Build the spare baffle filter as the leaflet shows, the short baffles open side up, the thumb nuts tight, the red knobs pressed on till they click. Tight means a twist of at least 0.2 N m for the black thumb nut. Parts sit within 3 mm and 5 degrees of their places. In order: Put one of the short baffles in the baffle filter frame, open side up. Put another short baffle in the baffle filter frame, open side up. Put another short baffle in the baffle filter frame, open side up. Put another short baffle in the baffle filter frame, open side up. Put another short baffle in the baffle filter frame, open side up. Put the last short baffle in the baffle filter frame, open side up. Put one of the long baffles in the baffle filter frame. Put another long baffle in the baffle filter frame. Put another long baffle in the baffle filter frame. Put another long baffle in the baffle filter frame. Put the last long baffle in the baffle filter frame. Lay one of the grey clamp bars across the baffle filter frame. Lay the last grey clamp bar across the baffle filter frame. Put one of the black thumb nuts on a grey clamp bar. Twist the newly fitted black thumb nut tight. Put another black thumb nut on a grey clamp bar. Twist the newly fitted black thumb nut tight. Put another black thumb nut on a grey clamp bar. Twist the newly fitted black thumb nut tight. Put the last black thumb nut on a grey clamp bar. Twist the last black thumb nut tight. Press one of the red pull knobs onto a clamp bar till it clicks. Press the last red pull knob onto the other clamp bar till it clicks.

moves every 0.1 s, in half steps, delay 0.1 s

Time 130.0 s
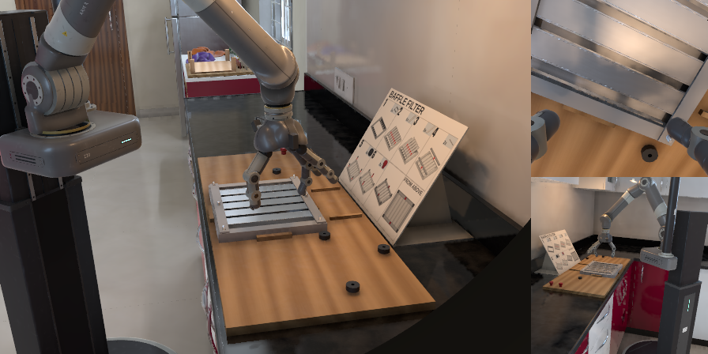C521 R506613531502600502584498555099t500432676i530624657m500554678r470624657e430479529

R581510459500476497500t500510500m500488500e543556464
R563514466500482497500t500510500m500488500
R539516477500488497500t500510500m500488500
R518518490500494497500t500509500m500488500
R506514497499498499500t500511500m500495500
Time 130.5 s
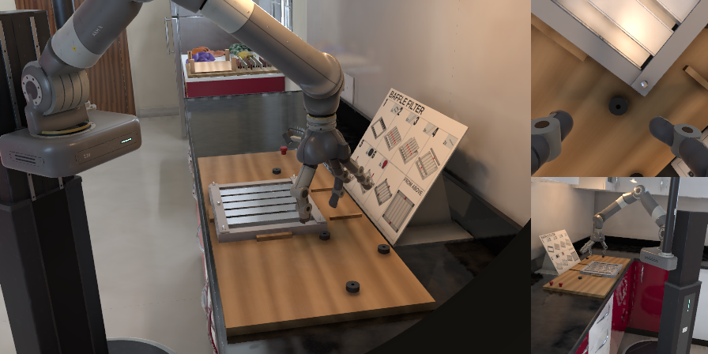C521 R526616521502600503570497571068t500445676i530624657m500537678r470624657e441493520

Rt500511500m500495500
Rt500512500
Rt500512500
Rt500513500
R500500500t500503499i500499501m500495499r500499501
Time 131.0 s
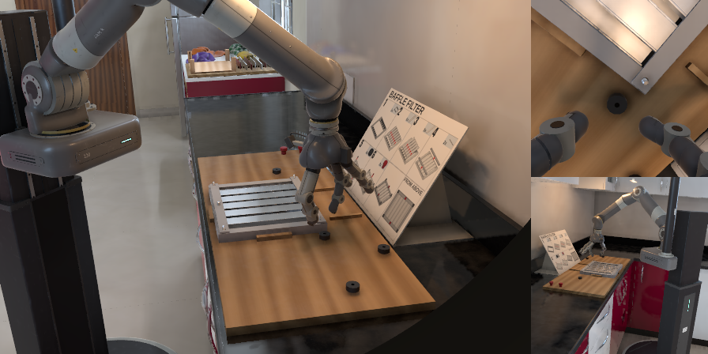C521 R526618521502600502570497572043t500462676i530624657m500528678r470624657e442495520

Rt500508498i500495505m500486496r500496504
R500506500t500503499i500501500m500498499r500501500
R500518500t500509498i500497503m500493498r500497503
R500532500t500501501i500502498m500508503r500502498
R500542497t500500501m500507502
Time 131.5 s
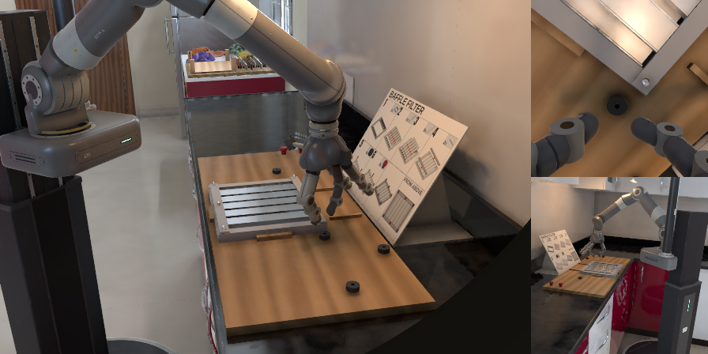C521 R526620521502600502570497572028t500469675i530623659m500521676r470624658e443495520

R500540497
R500534500i500503497
R499524501
R499514501
R500506500i500504496
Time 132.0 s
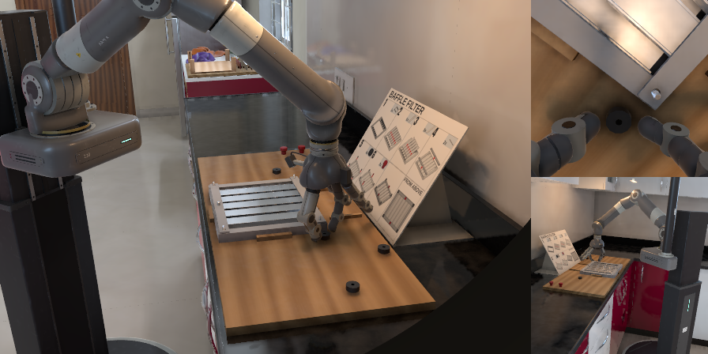C521 R526629520502600502570497572035t500470676i530622659m500528678r470622659e446500519

R500502500
R500502500
Rt500504500i500503497m500496500
Rt500505500m500495500
Rt500505500
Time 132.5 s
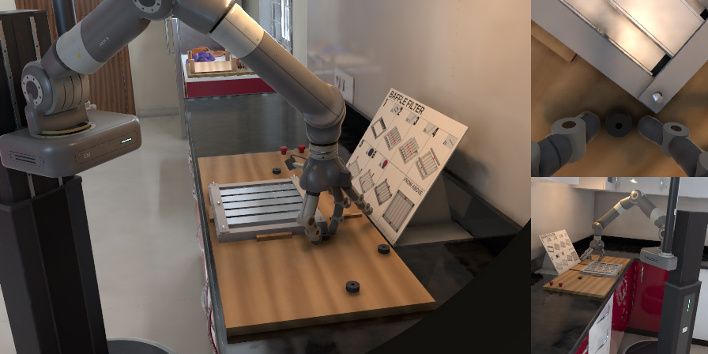C521 R526631520502600502570497572034t500470676i530622660m500527678r470622659e446501519

Rt500505500i500503497m500495500
Rt500505500m500495500
Rt500505500m500495500
Rt500501500m500499500
Rt500503499i500503497m500495498r500502498
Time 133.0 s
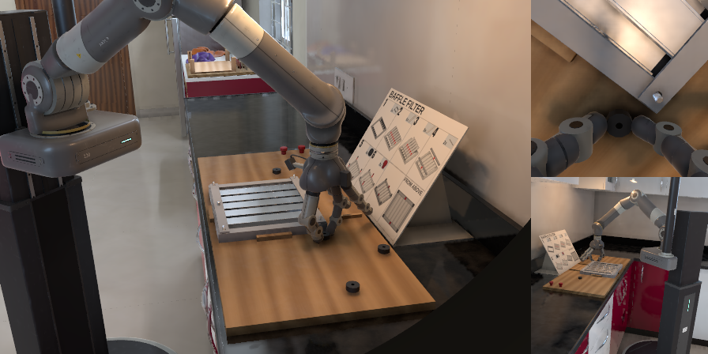C521 R526630520502600502570497572021t500476676i530621661m500521678r470622659e446501519

Rt500505498i500499500m500491497r500498501
Rt500507497i500496504m500488495r500494505
Ri500494505m500489496r500492506
Rt500508497i500494504m500488496r500494505
Ri500494504r500496503
